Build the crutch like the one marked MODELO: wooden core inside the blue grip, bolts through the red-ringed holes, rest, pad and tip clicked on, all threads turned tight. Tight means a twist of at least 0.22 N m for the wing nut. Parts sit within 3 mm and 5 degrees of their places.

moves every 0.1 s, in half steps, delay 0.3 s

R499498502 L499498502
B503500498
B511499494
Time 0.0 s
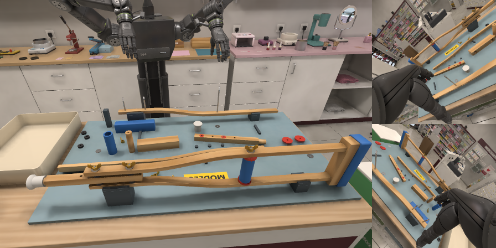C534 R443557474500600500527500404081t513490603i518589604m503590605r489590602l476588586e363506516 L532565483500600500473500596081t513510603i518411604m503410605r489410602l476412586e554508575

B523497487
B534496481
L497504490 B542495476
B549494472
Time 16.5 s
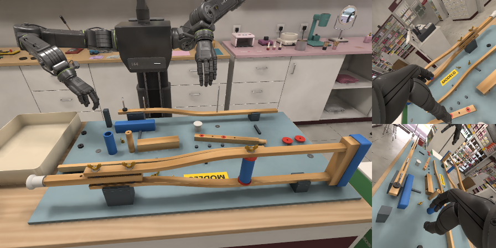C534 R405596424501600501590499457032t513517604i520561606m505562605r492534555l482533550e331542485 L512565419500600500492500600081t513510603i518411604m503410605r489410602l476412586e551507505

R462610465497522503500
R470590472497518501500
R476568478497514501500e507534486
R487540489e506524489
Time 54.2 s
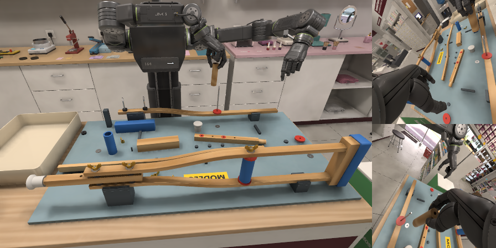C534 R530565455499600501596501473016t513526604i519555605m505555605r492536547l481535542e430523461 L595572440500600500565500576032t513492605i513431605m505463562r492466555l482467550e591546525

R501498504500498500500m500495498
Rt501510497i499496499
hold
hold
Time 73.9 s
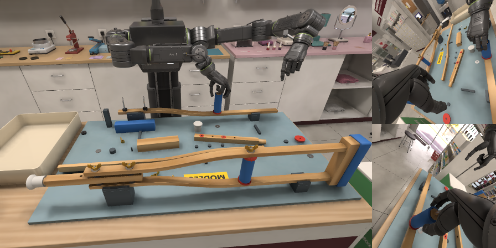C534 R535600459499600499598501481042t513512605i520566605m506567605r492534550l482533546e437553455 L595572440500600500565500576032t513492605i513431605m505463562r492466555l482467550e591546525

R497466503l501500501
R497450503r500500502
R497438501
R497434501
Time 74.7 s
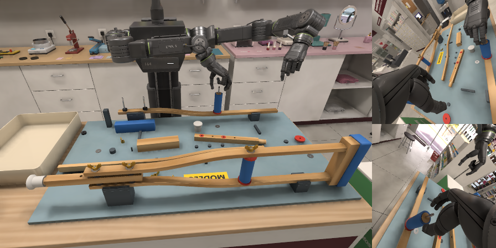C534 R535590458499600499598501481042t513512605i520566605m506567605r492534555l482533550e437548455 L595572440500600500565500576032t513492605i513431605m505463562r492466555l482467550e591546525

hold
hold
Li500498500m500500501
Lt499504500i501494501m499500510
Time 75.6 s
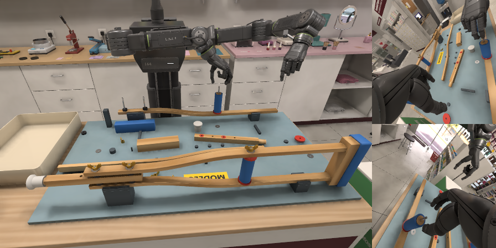C534 R535584459499600499598501481042t513512605i520566605m506567605r492534555l482533550e437543456 L595572440500600500565500576040t512496605i514424606m504463574r492466555l482467550e591546525

hold
hold
Lm500499500
hold
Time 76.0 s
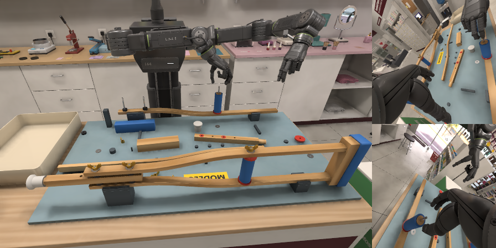C534 R535584459499600499598501481042t513512605i520566605m506567605r492534555l482533550e437543456 L595572440500600500565500576081t512510603i520411604m505414605r492466555l482467550e591546525

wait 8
R476488496500502500500 L504516495500496500500t500493501i500505501m500503500
R455474490500504500500 L513536488500490500500t500487501i500511501m500508500
R424458481500508500500e433464486 L523562477500482500500t500484501i500515501m500513500
R403448475500512500500e412446489 L531580469500476500500t500491500i500512500m500513500
R385440471500514500500e392444493 L537596462501472498500t500494500i500505500m500511500
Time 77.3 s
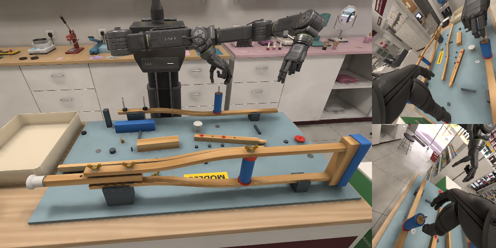C534 R533583458499600499598501481042t513512605i520566605m506567605r492534555l482533550e437543456 L595573439500600500564500577081t512507604i520414605m505412605r492466555l482467550e591546525

R377438470502516501500e384458496 L542604460501470498500i500503500m500505500
R371446468502516501500e379472500 L545608459499468497500t500494500i500502500m500501500
R366456466502516501500 L545610457498466499500t500499500m500501500
R362472465502516501500 L545612457498466499500e488530447
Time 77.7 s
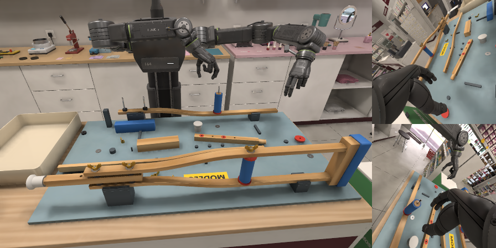C534 R518575454499600498597500474042t513512605i520566605m506567605r492534555l482533550e422536454 L601587434500600501553500585054t513494604i520427605m505427605r492466555l482467550e591547522

R359484466500516500500 L545610457498468499500e483538436
R357494465502518501500 L542604460499470497500e482546434
R358498463502518501500 L539592463499472497500
R358498463502518501500 L530574470499478497500
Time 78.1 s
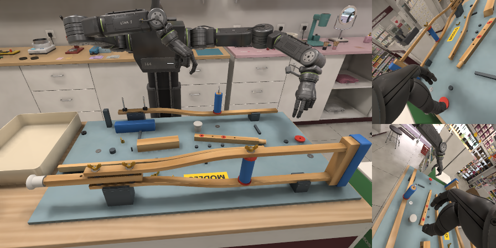C534 R495568448500600499594500465042t513512605i520566605m506567605r492534555l482533550e401532455 L609606426499600501536499593051t513492604i520429605m505428605r492466555l482467550e590550515

R358498463499516502500 L521556478499482497500
R357498465499516502500e390524558 L510534489
R355500464501518503500e398524563
R357502465502518501500e405526568 L499502502498498499500
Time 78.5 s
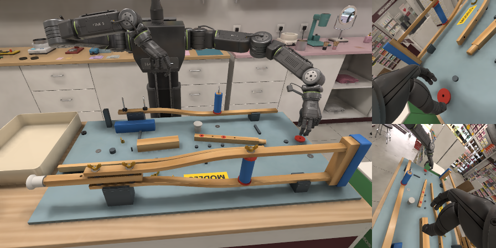C534 R472567442500600500590500456042t513512605i520566605m506567605r492534555l482533550e379536460 L615621420499600501522499598051t512492604i520429605m505428605r492466555l482467550e586557504

R357506465502518501500e415530569
R358510463502516501500e423530572
R360512464500516500500
R366514464500516500500
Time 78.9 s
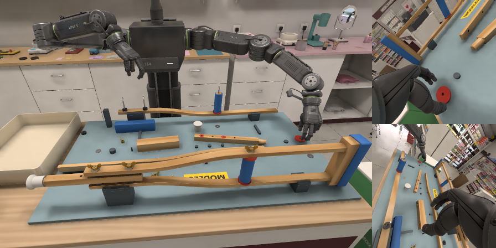C534 R448568436500600500585500447042t513512605i520566605m506567605r492534555l482533550e361540471 L616625419500600500519500598051t512492604i520429605m505428605r492466555l482467550e584560501

R376512467499516502500
R398512476499514502500
R423508483499510502500 L499498502
R457506491
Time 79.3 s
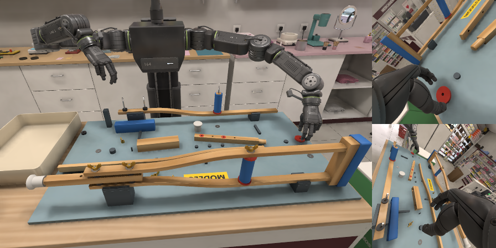C534 R425570429501600500579499439042t513512605i520566605m506567605r492534555l482533550e348545484 L616625419500600500518500598051t512492604i520429605m505428605r492466555l482467550e584560501

hold
R494500500
hold
hold
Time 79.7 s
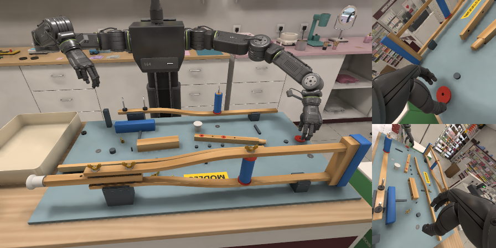C534 R413571426500600500576500435042t513512605i520566605m506567605r492534555l482533550e343548491 L616625419500600500518500598051t512492604i520429605m505428605r492466555l482467550e584560501

hold
hold
hold
R501500503
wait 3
L496508505
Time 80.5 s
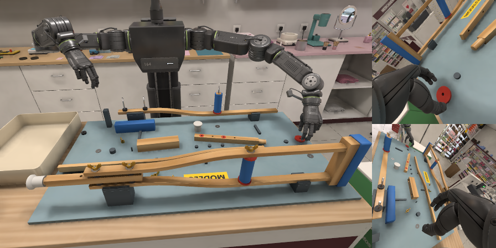C534 R412571426500600500576500435042t513512605i520566605m506567605r492534555l482533550e343548491 L616625418500600500518500598051t512492604i520429605m505428605r492466555l482467550e584560501

L496516505
L497522508
L498520506
L499518504
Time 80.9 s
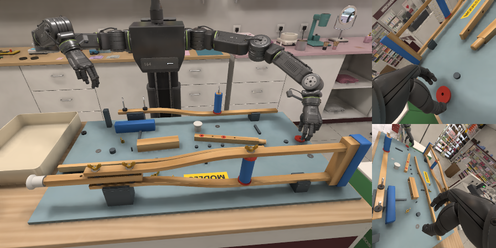C534 R413571426500600500576500435042t513512605i520566605m506567605r492534555l482533550e343549491 L616626419500600500518500598051t512492604i520429605m505428605r492466555l482467550e584560501

L497516501
hold
hold
hold
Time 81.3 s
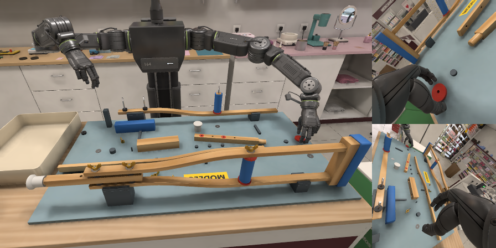C534 R413571426500600500576500435042t513512605i520566605m506567605r492534555l482533550e343549491 L616629419500600500518500598051t512492604i520429605m505428605r492466555l482467550e584562501

Lt500497500i500503500m500503500
Lt500491500i500509500m500508500
Lt500496500i500505500m500506500
Lt500494500m500502500r500500499
Lt500499500i500502500m500502500r500499500
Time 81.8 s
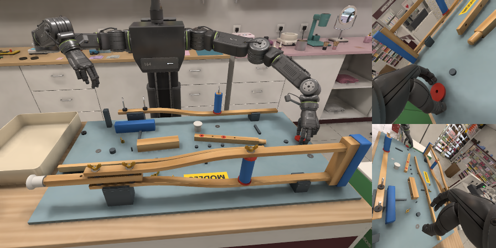C534 R413571426500600500576500435042t513512605i520566605m506567605r492534555l482533550e343549491 L616630419500600500518500598048t513491604i520431605m505430605r492466555l482467550e584563500

Lt500496500i500505500m500505500r500500501
Lt500496500r500500501
Lt500499500i500501500m501500500
Lt500495499i500501499m500501499r500500499
Lt501490498i499503499m500503498r500500497l501500498
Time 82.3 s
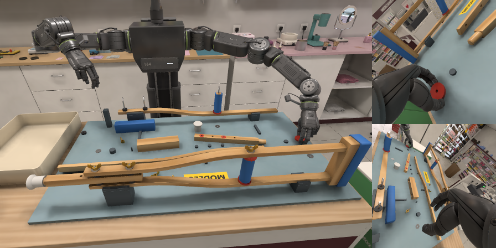C534 R413571426500600500576500435042t513512605i520566605m506567605r492534555l482533550e343549491 L616630419500600500518500598036t513485604i520437605m505436605r492466555l482467550e584563500

Lt501488498i499505499m499505498
Li499506499m500505499
Li499507499m500506499r500500498l501500498
Lr500500498
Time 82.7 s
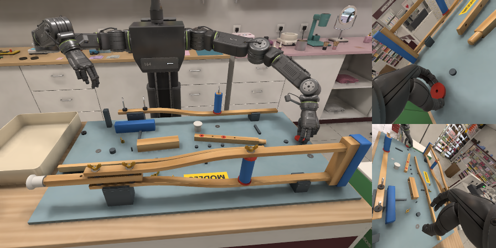C534 R413571426500600500576500435042t513512605i520566605m506567605r492534555l482533550e343549491 L616630419500600500518500598034t513484604i520438605m505437605r492466555l482467549e584563500

Lr500500498l500500498
Lt501489498r500500498l500500498
hold
L497488503m500505499r500500498l500500498
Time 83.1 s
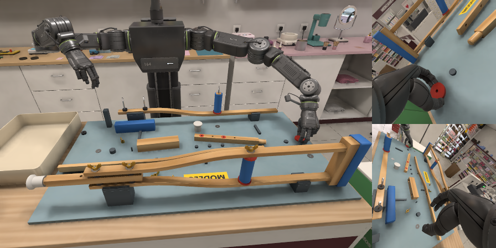C534 R413571426500600500576500435042t513512605i520566605m506567605r492534555l482533550e343549491 L616630419500600500518500598032t513483604i520439605m505438605r492466551l482467546e584563500

L496468505
L486442508500504500500
R499498504 L471424515500510500500r500499498l500499499
L455408524500516500500
L440394531500522500500
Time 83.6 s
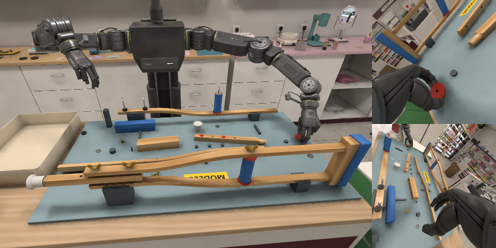C534 R413571426500600500576500435042t513512605i520566605m506567605r492534555l482533550e343549491 L616628419500600500519500598032t513483604i520439605m505438605r492467549l482467544e584562501

L431384537500526500500
L427380537500528500500
L424380538501528503500i500506499r499499499l500499500
L420382539501528503500
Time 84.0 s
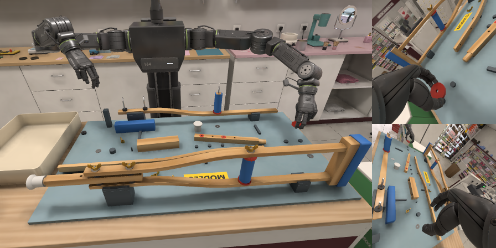C534 R413571426500600500576500435042t513512605i520566605m506567605r492534555l482533550e343548491 L609612423501600500528500596032t513483604i520439605m505438605r492466548l482466543e588555510

L409398546501532503500
L396422552502538501500
L383450559502544501500
L373474562502548501500
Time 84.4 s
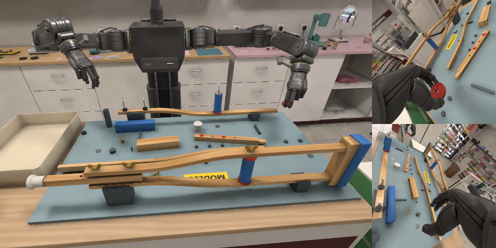C534 R413571426500600500576500435042t513512605i520566605m506567605r492534555l482533550e343548491 L596592429500600500543500590032t513483604i520439605m505438605r491465547l482465543e591551520

L368490565501550503500
L368498565501550503500
L368500565501550503500
L368500565501550503500
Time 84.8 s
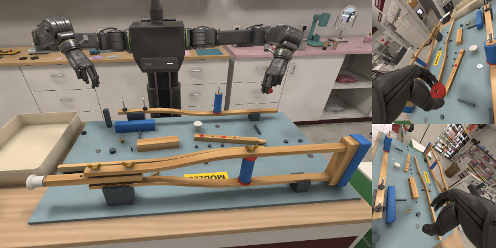C534 R413571426500600500576500435042t513512605i520566605m506567605r492534555l482533550e343548491 L577584438501600500564499577032t513483604i520439605m505438605r491465547l482465543e592552527

L370498563501548503500
L377500562501546503500
L393500555501540503500
L414500543501532503500
